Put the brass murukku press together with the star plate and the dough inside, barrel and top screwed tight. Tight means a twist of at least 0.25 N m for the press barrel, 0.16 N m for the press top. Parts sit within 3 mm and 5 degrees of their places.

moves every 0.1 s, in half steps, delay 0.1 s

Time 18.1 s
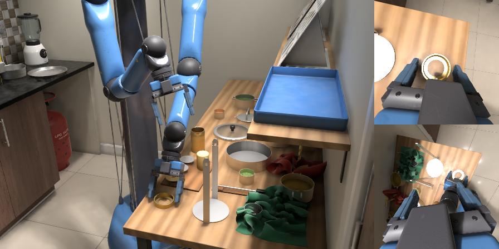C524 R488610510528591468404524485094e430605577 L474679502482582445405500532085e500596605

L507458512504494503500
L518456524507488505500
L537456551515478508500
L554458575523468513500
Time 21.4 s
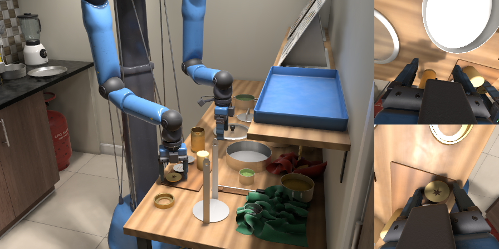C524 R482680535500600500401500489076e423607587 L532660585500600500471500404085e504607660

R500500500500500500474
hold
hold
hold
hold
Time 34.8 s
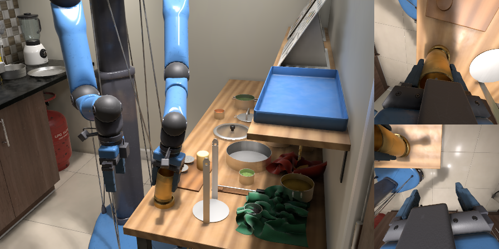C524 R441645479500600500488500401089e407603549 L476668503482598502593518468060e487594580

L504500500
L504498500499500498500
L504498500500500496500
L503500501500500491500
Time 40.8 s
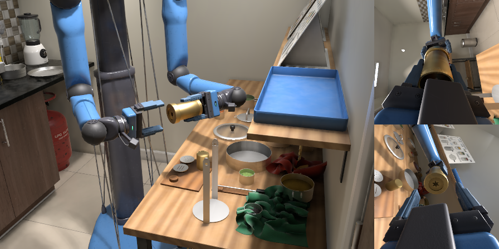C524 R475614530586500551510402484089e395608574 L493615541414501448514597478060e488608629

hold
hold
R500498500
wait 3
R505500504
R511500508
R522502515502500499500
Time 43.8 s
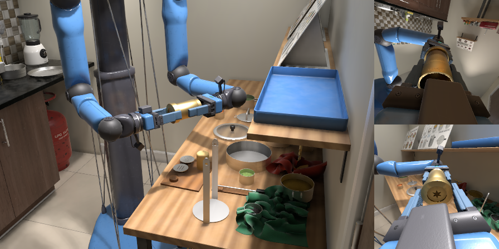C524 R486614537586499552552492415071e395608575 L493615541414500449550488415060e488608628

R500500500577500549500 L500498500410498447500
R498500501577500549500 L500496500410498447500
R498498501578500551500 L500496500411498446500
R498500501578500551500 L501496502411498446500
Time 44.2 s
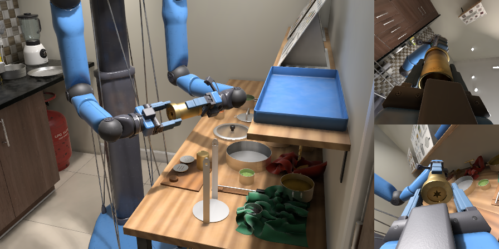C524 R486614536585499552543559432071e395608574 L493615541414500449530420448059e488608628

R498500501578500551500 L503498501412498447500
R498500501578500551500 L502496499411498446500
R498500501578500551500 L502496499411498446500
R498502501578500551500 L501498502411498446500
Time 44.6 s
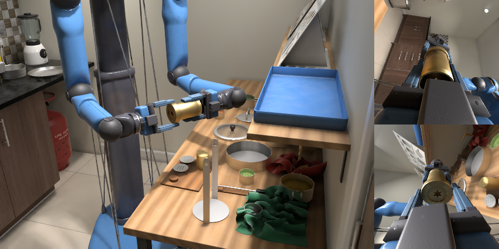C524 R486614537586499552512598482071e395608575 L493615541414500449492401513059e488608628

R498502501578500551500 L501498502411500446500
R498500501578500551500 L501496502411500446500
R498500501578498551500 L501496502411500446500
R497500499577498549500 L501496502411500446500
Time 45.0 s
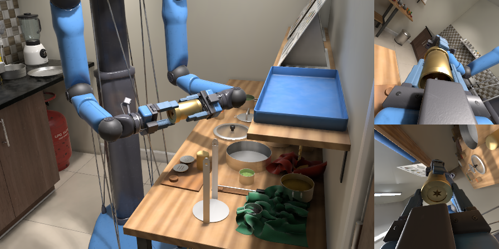C524 R486614537586499551476588542071e394608575 L493615541414500449458442570059e488608628

R497500499578498551500 L500496500411500446500
R497500499578498551500 L501496502411500446500
R498502501578498551500 L501496502411500446500
R496502502578498551500 L501496502411502446500
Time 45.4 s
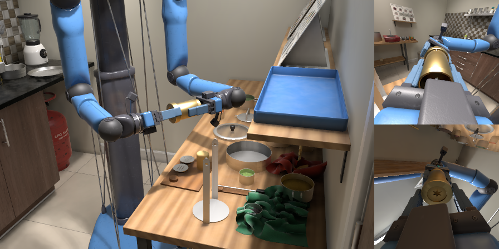C524 R486614536586498551452535581071e395608575 L493615541415500448449518584059e488608629

R496500502575498550500 L501496502414502446500
R498500501568498545500 L503496501422500453500
R498500501559498538500 L503498501432500459500
R496500500551498531500 L501496502442500465500
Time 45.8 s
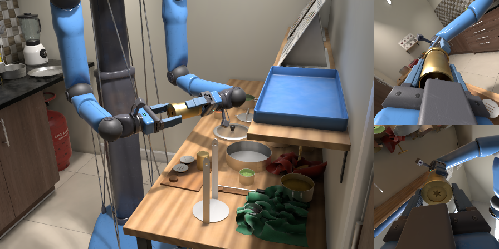C524 R486614537586499551451470582071e394608575 L493615541414501448469579553059e488608629

R496498500544498526500 L501496502451500472500
R498500501535498522500 L503496501460500476500
R498500501528500519500 L503498501467500481500
R498500501521500514500 L500496500476500486500
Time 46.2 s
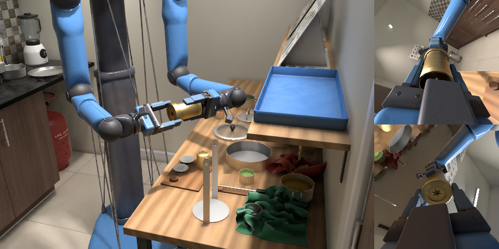C524 R486614536586499551458440569071e395608575 L493615541414501449487596524060e488608628

R498498501514498508500 L498498501485498492500
hold
hold
L500496500
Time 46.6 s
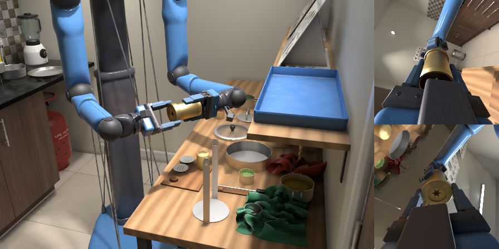C524 R485615536586500552461434564070e395608575 L493615541414500449490598517059e488608628

hold
R500498500503500501519
hold
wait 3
R499500503503500501500
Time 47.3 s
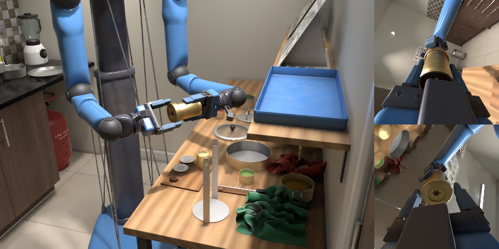C524 R486614536585500552461434564087e395608574 L493615541414500449491598515059e488608628

R496500500 L498498501498500501500
R485500492
R473500483
R460500476490500499500 L500496500
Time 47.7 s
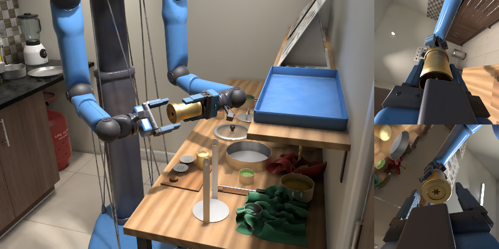C524 R483615535585499552461433563089e395608575 L493615541414500449492599515059e488608629

R453502473473500496500 L500498500500500500500
R462508480441500491500 L496508493506500494500
R470512487410498485500 L490520482516498487500
R472512490398490485500 L484538466529494478500
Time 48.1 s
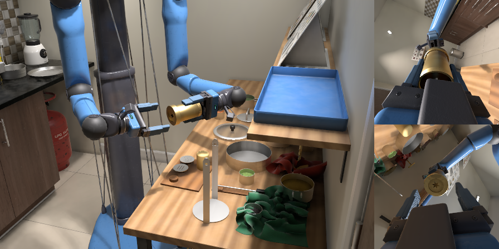C524 R474616530586513550459459581089e395608575 L492616539414506449495598519059e488608628

R474512489398484487500 L477556453539492467500
R473512487399478489500 L475566445545490462500
R470512487398472492500 L476568443548486458500
R470512487400466495500 L476568443548482458500
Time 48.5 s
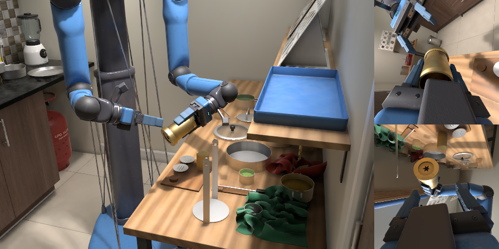C524 R468619528582542539447531579089e394607579 L487630529425545451519585549060e489608626

R470512487402460499500 L478566443551478461500
R470512487405454501500 L479566445556466465500
R469510485408450507500 L481564444558454469500
R469508485410444510500 L480562447558440473500
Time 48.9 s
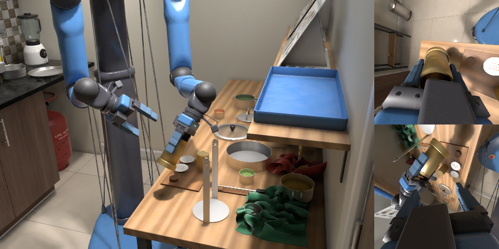C524 R461622525571567522430569518089e392607582 L482646516454582465526550583059e491607616

R467508486413440515500 L481558449556428474500
R466508484417438520500 L482554455552422474500
R469508485424436523500 L483550459542424473500
R469508485427434528500 L488544470529438478500
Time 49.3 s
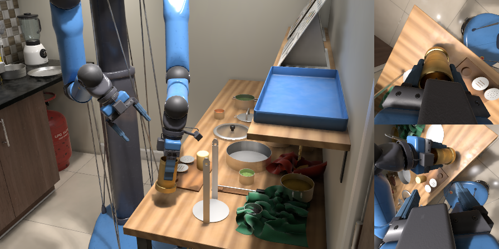C524 R453624521552585498434539436089e388606586 L477662504491599491474507596059e486599589

R466504484430432534500 L493536483516456484500
R467502486434432538500 L499532494507476492500
R471502488441434539500 L499530498501492497518
R479502491458450532500 L501518502
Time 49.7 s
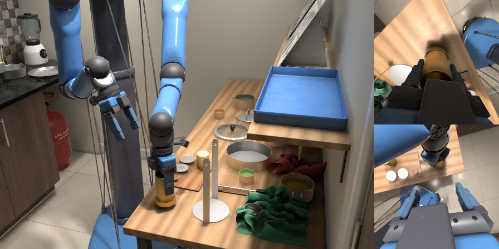C524 R447625518535591478468490406089e385605589 L476670502501600497454503589059e483594581

R485500494476470522500
R492500498488484511500 L500498500
hold
hold
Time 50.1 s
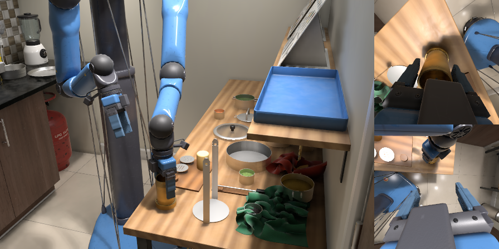C524 R444625517528591469491471405089e381605590 L476671502501600497454503589077e483594581

hold
hold
hold
R500500500 L501482502
L500464500
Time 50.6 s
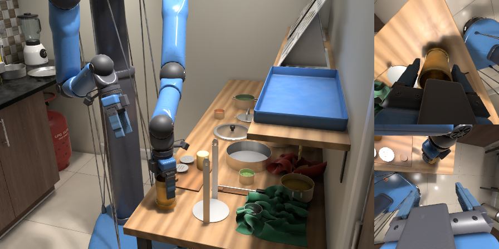C524 R444625517528591470491471405089e381605590 L476671502501600497454503589077e483594581

L500444500
L501432502
L508438507500496500500
R501500502500500500481 L519452515496488500500
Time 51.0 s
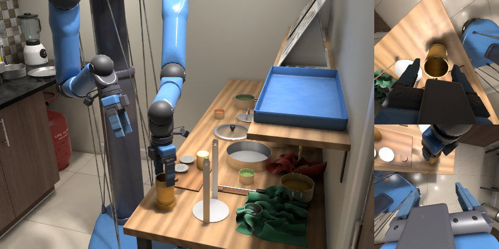C524 R444625516528591470491471405089e381605590 L476658502501600497454503589077e484595583

R513504507501498502500 L543468533488476499500
R527512517504494503500 L568480554484466500500
R551524531506486506500 L584486566480462502500
R571532543508480507500 L590490569479460503500
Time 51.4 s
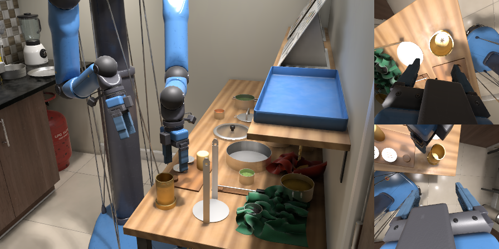C524 R448627519527592472494473404082e381605588 L488651510502599487437511577077e487601595

R582538551511478508500 L594494572477460503500
R588542553513476507500 L591496571478460505500
R590542553513474507500 L591496571478462505500
R590542553512474505500 L593494570477462508500
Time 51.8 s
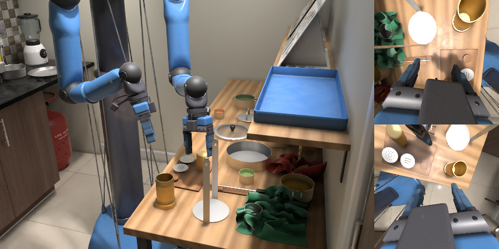C524 R467636530525595484513481403070e387607579 L508649526504596471417519552077e490607617

R590542556514474504500 L593494570476462511500
R590542556514476504500 L591494571476464511500
R590542553514474501500 L593494570476466511500
R589542552513474500500 L594494569476466511500
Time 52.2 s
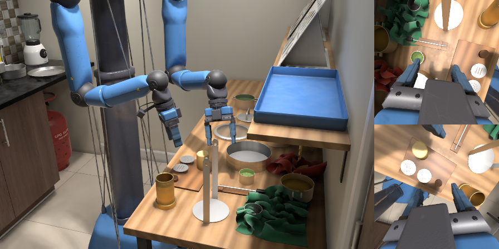C524 R488646541523597498532490406070e400607571 L529648541506589455404518523077e485607633

R584540550513476500500 L594494568477468512500
R575538546512478501500 L594496565477472512500
R554530532509482500500 L598496563474474512500
R532520517506488499500 L599496560473476510500
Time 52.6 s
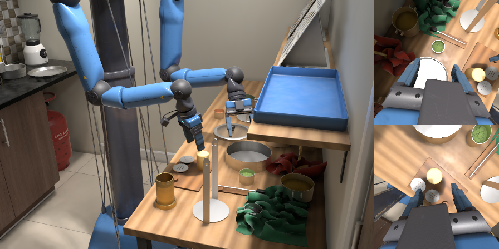C524 R505655552521597511548499413070e415605567 L550647555509581441400509498077e479607635

R513510507 L601496557474482507500
L603494551473486505500
R500500500 L602496545474488503500
L594498535477492499500
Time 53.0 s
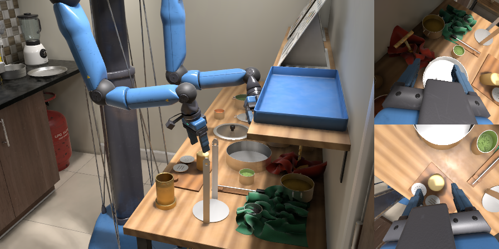C524 R508657553521597513552500414070e419604567 L573645567513567427401501483077e486608629

L572498524483496498500
L546498514489498497500
L521498505
L503498501
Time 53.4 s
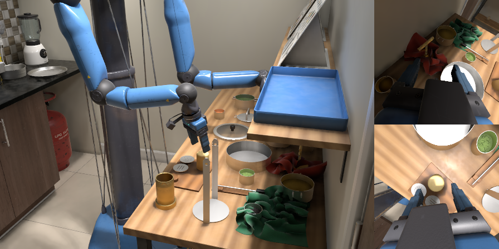C524 R508657553522597513551500414070e419604567 L587645572516558420402500481077e498607627

hold
hold
hold
hold
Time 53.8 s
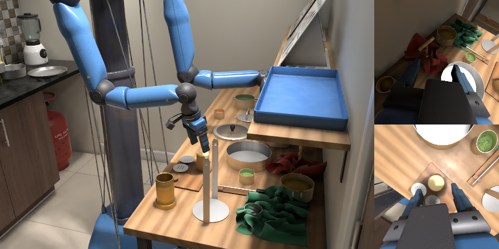C524 R508657553522597513551500414070e419604567 L587645572516558420402500481077e499607627

hold
R502500499
hold
hold
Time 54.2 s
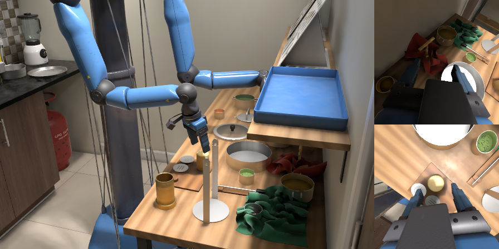C524 R508657553522597513551500414070e419604567 L587645572516558420402500481077e499607627

hold
R502508504
R503520505499498498500
R507536508
R510548510
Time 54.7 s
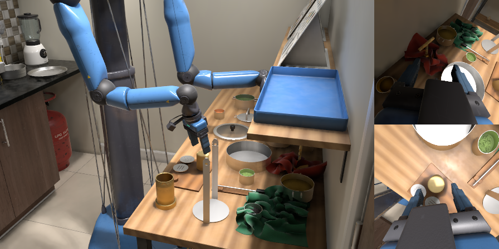C524 R509659553522597513552500415070e419604567 L587645572516558420402500481077e499607627

R509540509
R505526504
R501512502
hold
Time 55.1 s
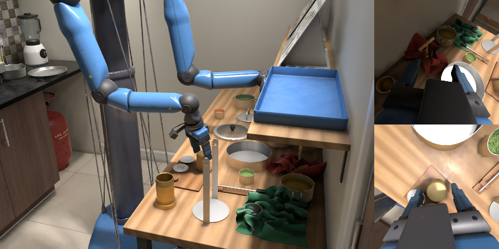C524 R511668555522597513552500415070e420604567 L587645572516558420402500481077e499607627

hold
hold
hold
R500500500500500500474
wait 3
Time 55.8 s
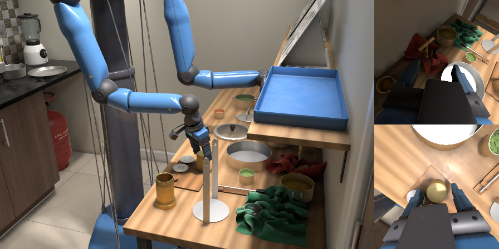C524 R511668555522597513552500415070e420604567 L587645572516558420402500481077e499607627

hold
hold
hold
hold
R500492500500500500495
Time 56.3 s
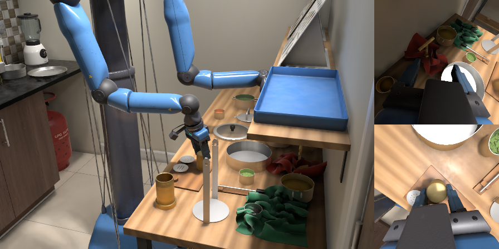C524 R511668555522597513552500415047e420604567 L587645572516558420402500481077e499607627

R500476500
R491460484500504500500
R476450461500512500500
R461444437500518500500
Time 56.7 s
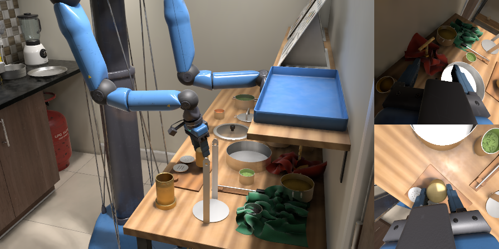C524 R509662553522597513550500413047e419604567 L587645572516558420402500481077e499607627

R450442416500522500500
R444440405498524501500
R443440403499526503500
R442444402498526501500
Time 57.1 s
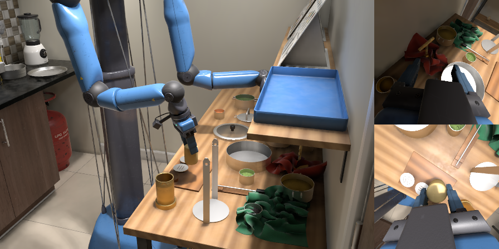C524 R497649534524597508534499406047e413605565 L587645572516558420402500481077e499607627

R440450398498526501500
R438462399500526500500
R440478398500528500500
R448496412500526500500
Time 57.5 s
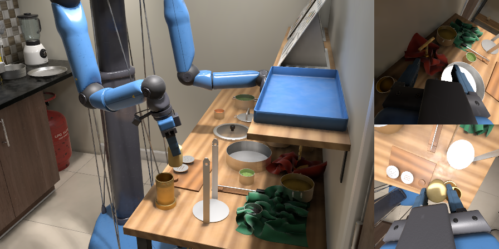C524 R484640513526597504515500401047e411605561 L587645572516558420402500481077e499607627

R466508441500518500500
R483512468500510500500
R493506488
hold
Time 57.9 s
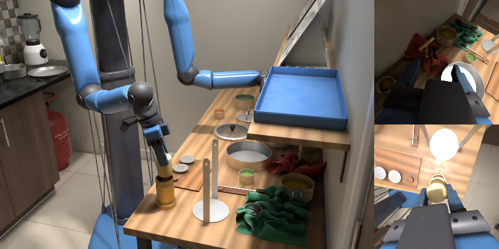C524 R477641501526597501503500400047e410605558 L587645571516558420402500481077e499607627

hold
hold
R498506501
R498516501499502498500
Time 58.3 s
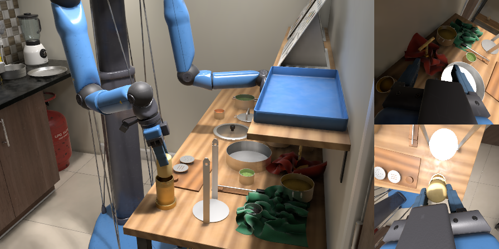C524 R477641501526597501503500400047e410605558 L587645572516558420402500481077e499607627

R498530501
R498540501499500498500
R499546498
R499544498
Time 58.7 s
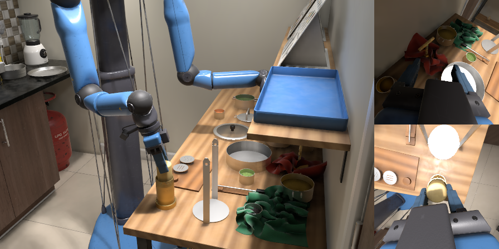C524 R477649501527596500503499400047e408606560 L587645572516558420402500481077e499607627

R498534501
R498520501500500500515
R500508500500500500512
hold
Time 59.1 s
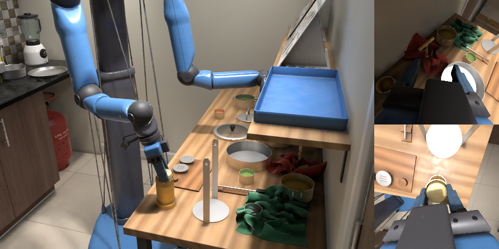C524 R476656501527596500503499400047e407606560 L587645572516558420402500481077e499607627

hold
hold
hold
hold
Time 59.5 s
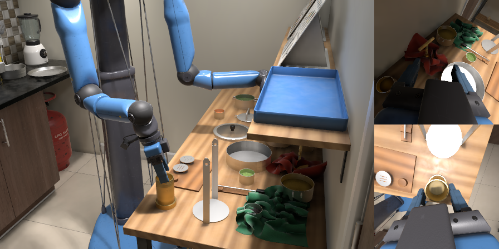C524 R477656501527596500503499400059e407606560 L587645572516558420402500481077e499607627

hold
R498488501 L485492506500510500460
R490476499501502502500 L470484512500518500460
R459482492503512505500 L466482516500520500460
R427494487505520509500 L467482515501520502500
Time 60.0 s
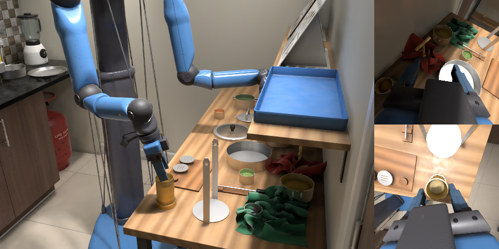C524 R476653501527596500502500400059e407606560 L584643573510558419401500487077e498607627

R404504482507524512500 L478488510499514503500
R390512478506528515500 L492496502498504501461
R384516474504528516500 L499500498500500500500
R382518475503528514500
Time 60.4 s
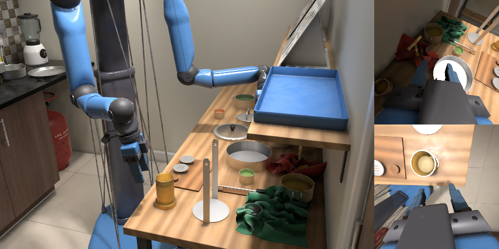C524 R456654498518598500484503401059e402607564 L579641575502558418400499497038e498607628

R383518477503528514500
R384518479501528515500
R387516477501528515500
R397514478501526515500
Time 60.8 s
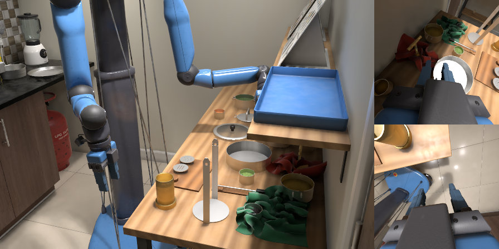C524 R430658493508600500463503407059e398607568 L580641575502558419400499497027e499607628

R425512484499518512500
R453508489499510507500
R477502495
R495500498499502503500
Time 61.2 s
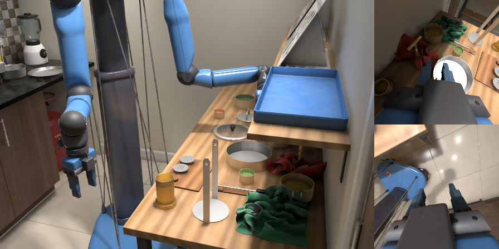C524 R412660490501600500449501414059e397607568 L580641575502558419400499497027e499607628

hold
hold
hold
R499508498e500510500 L500508500e500510500
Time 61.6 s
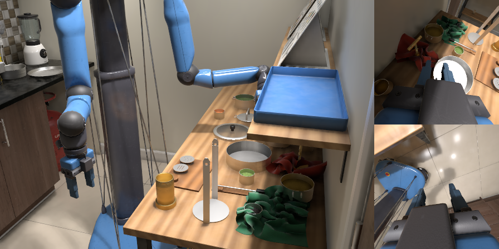C524 R412660490500600500449500414059e397607568 L580641575502558419400499497027e499607628

R499524498e500524500 L500524500e500524500
R500538500e500536500 L500538500e500536500
R500548500e500540500 L500548500e500540500
R500548500e501540502 L500550500e500540500
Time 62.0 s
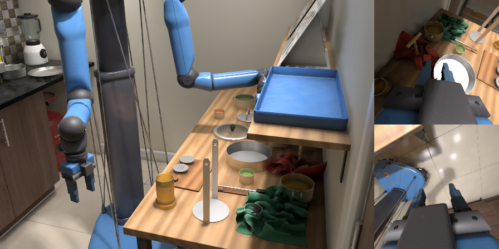C524 R411666490500600500449500414059e397612568 L580646575502558419400499497027e499612628

R500542500e500540500 L500542500e500540500
R501540502e500540500 L500538500e500540500
R501538502e500540500 L498536501e500540500
R500532500e500540500 L498532501e500540500
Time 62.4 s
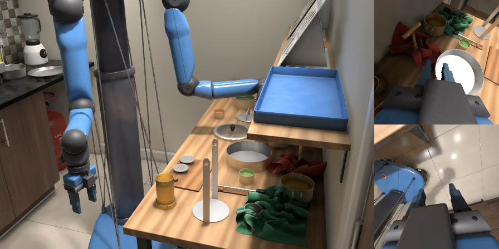C524 R412676490500600500449500414059e397621568 L580657575502558418400499497027e499621628

R500518500e500532500 L501520502e500532500
hold
L500498500
hold
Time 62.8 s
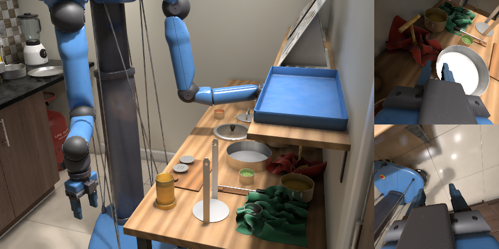C524 R412680490500600500449500414059e397628568 L580661575502558419400499497027e499627628

hold
hold
L515496494500506500500
L534488486499514498500
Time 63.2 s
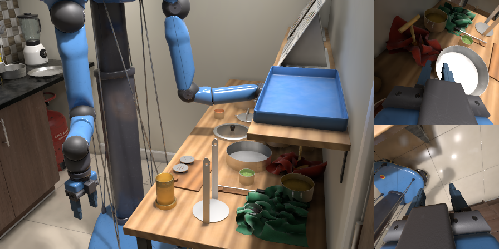C524 R412680490500600500449500414059e397627568 L580661575502558419400499498027e498627628

L561478474496526497500
L581472465495534498500
L585470460493534499500
L578472460491530500500
